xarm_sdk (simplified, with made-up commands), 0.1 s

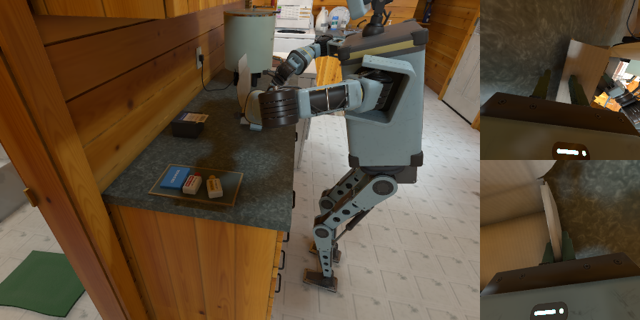R 524 -191 25, 52 10 -85, 20 -98 0, 9. L 455 120 38, 33 -64 -70, 15 -69 71, 36. Base. Camera 95 1128 564, 33 -76 -56, -92 -40 1
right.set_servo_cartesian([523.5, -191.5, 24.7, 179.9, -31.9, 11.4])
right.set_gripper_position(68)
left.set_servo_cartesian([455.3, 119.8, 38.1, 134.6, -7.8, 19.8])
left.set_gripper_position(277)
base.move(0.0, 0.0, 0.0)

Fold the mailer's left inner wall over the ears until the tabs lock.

right.set_servo_cartesian([524.9, -189.6, 18.6, 180.2, -32.9, 11.3])
right.set_gripper_position(47)
left.set_servo_cartesian([459.9, 102.6, 52.7, 132.8, -7.7, 20.1])
left.set_gripper_position(482)
base.move(-0.1, 0.2, 0.0)
